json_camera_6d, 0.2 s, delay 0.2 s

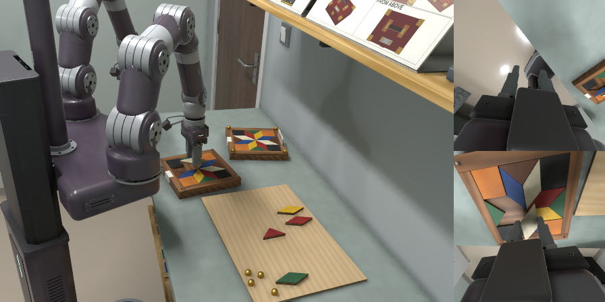R -109 25 1361, -5 88 48, 49 44 -75, 34. L -355 -192 1551, -5 87 48, 82 31 -48, 42. Base. Camera 756, 6 -88 -48
{"right": {"position": [-0.109, 0.025, 1.361], "rotation": [0.870, -0.198, 0.451, 0.490, 0.438, -0.754], "gripper": 0.034}, "left": {"position": [-0.355, -0.192, 1.551], "rotation": [0.571, -0.372, 0.732, 0.819, 0.315, -0.479], "gripper": 0.042}, "base": [0.000, 0.000, 0.000]}

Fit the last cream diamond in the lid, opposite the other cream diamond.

{"right": {"position": [-0.142, 0.035, 1.376], "rotation": [0.894, -0.167, 0.416, 0.445, 0.452, -0.774], "gripper": 0.029}, "left": {"position": [-0.355, -0.192, 1.551], "rotation": [0.571, -0.373, 0.731, 0.819, 0.315, -0.479], "gripper": 0.042}, "base": [0.000, 0.000, 0.000]}
